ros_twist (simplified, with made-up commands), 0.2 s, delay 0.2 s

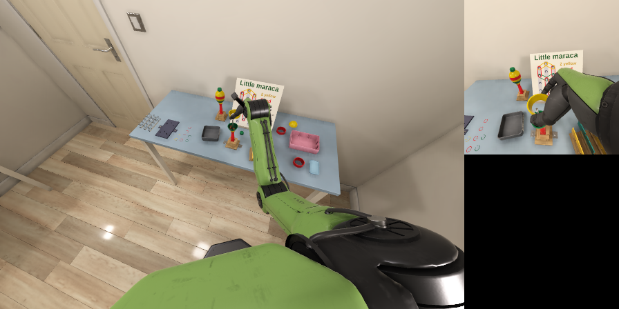R 670 -149 240, 42 47 -78, 74 -67 0, 34, tips 16 13 125, 14 79 126, 6 45 63, -10 43 55. Base. Head -12 55. Camera 121 -15 713, 56 -12 -82, -21 -98 0

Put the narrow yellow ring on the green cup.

twist: {linear: {x: 0.012, y: 0.013, z: -0.090}, angular: {x: 0.00, y: 0.00, z: 0.05}}
gripper: {position: 0.019}
thumb: {thumb_x: -0.005, thumb_y: 0.000, thumb_z: -0.002}
index: {index_x: 0.000, index_y: 0.000, index_z: 0.000}
middle: {middle_x: 0.000, middle_y: 0.000, middle_z: 0.000}
ring: {ring_x: 0.000, ring_y: 0.000, ring_z: 0.000}
cmd_vel: {linear: {x: 0.000, y: 0.000}, angular: {z: 0.00}}
head: {pan: 0.00, tilt: 0.00}
